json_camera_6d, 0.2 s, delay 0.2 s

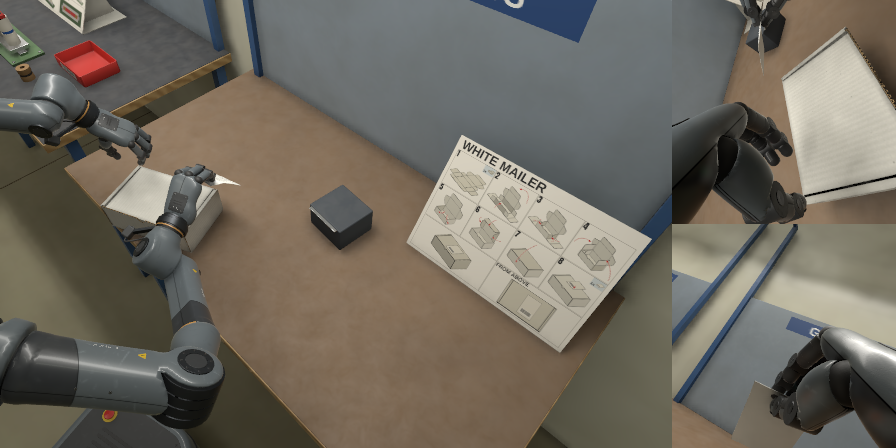R -313 -107 1062, 21 -38 90, 23 -87 -43, 0, tips 17 39 123, 24 51 124, 6 51 125, -13 51 120. L -519 -169 1161, -11 42 90, -99 -9 -8, 42, tips 16 -17 123, 26 -76 125, 6 -76 124, -15 -76 121. Base. Camera 1811, 0 -63 -78
{"right": {"position": [-0.313, -0.107, 1.062], "rotation": [-0.950, -0.300, 0.092, 0.234, -0.873, -0.427], "gripper": 0.000, "thumb": [0.017, 0.039, 0.123], "index": [0.024, 0.051, 0.124], "middle": [0.006, 0.051, 0.125], "ring": [-0.013, 0.051, 0.120]}, "left": {"position": [-0.519, -0.169, 1.161], "rotation": [-0.045, 0.905, -0.424, -0.992, -0.089, -0.084], "gripper": 0.042, "thumb": [0.016, -0.017, 0.123], "index": [0.026, -0.076, 0.125], "middle": [0.006, -0.076, 0.124], "ring": [-0.015, -0.076, 0.121]}, "base": [0.000, 0.000, 0.000]}

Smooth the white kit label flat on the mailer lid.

{"right": {"position": [-0.405, -0.116, 1.076], "rotation": [-0.980, -0.197, 0.010, 0.176, -0.892, -0.416], "gripper": 0.000, "thumb": [0.018, 0.046, 0.120], "index": [0.023, 0.044, 0.121], "middle": [0.006, 0.047, 0.123], "ring": [-0.013, 0.051, 0.120]}, "left": {"position": [-0.519, -0.169, 1.161], "rotation": [-0.045, 0.905, -0.424, -0.993, -0.088, -0.084], "gripper": 0.042, "thumb": [0.016, -0.018, 0.123], "index": [0.026, -0.075, 0.125], "middle": [0.006, -0.076, 0.124], "ring": [-0.015, -0.075, 0.121]}, "base": [0.000, 0.000, 0.000]}
